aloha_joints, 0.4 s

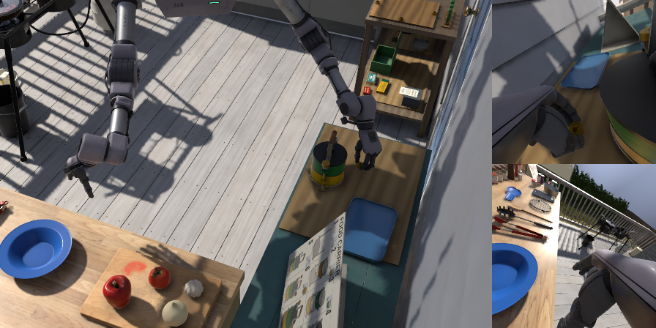R joints 53 6 33 -20 -109 142, 576 -420 261, 13 -3 -99, -84 -53 -9, 96, tips 15 -12 123, 26 105 124, 5 106 125, -16 106 122, -40 102 103. L joints -2 37 67 53 -32 -4, 419 560 60, 5 -16 -99, -96 -28 0, 21, tips 15 -29 124, 22 -64 126, 5 -65 125, -12 -41 57, -27 -38 53. Torso joints 708. Base. Camera 1771 -82 1500, -70 10 -71, 14 99 1
[-0.039, 0.642, 1.162, 0.923, -0.567, -0.070, 0.22, 0.015, -0.029, 0.124, 0.022, -0.064, 0.126, 0.005, -0.065, 0.125, -0.012, -0.041, 0.057, -0.027, -0.038, 0.053, 0.920, 0.106, 0.583, -0.346, -1.896, 2.473, 1.00, 0.015, -0.012, 0.123, 0.026, 0.105, 0.124, 0.005, 0.106, 0.125, -0.016, 0.106, 0.122, -0.040, 0.102, 0.103, 0.708, 0.000, 0.000, 0.000]

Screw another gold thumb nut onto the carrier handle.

[-0.306, 0.798, 1.609, 0.498, -0.664, 0.748, 0.06, 0.017, -0.044, 0.120, 0.021, -0.056, 0.123, 0.005, -0.057, 0.122, -0.012, -0.042, 0.056, -0.027, -0.040, 0.051, 0.920, 0.106, 0.584, -0.347, -1.896, 2.473, 1.00, 0.015, -0.012, 0.123, 0.026, 0.105, 0.124, 0.005, 0.106, 0.125, -0.016, 0.106, 0.122, -0.040, 0.102, 0.103, 0.708, 0.000, 0.000, 0.000]
